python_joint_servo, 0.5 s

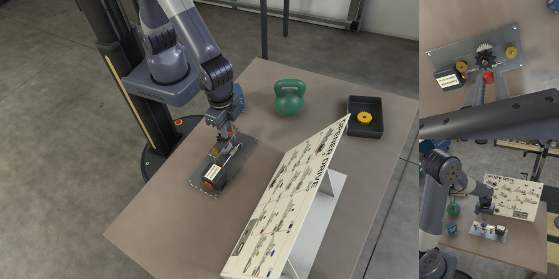R joints 30 34 97 0 48 -24, 421 -206 858, 1 -1 -100, 10 99 -1, 19. Torso joints 451. Base. Camera 754 -677 1541, -42 48 -77, 86 48 -17
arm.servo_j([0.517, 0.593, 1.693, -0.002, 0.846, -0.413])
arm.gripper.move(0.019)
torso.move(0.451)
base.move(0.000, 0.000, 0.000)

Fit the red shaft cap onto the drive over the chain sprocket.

arm.servo_j([0.542, 0.579, 1.760, -0.006, 0.797, -0.435])
arm.gripper.move(0.000)
